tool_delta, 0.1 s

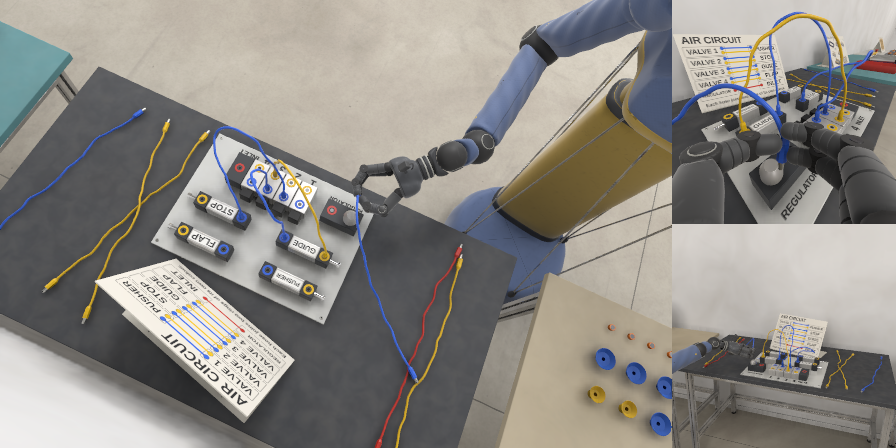R 168 1102 455, -88 35 -32, -32 6 95, 0, tips 0 -14 157, 15 5 161, -15 13 160. Base. Camera 1251, 10 94 32, 99 -10 0

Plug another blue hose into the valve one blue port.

R513531546501519501499t500514492i500486490m500486492 B500500500
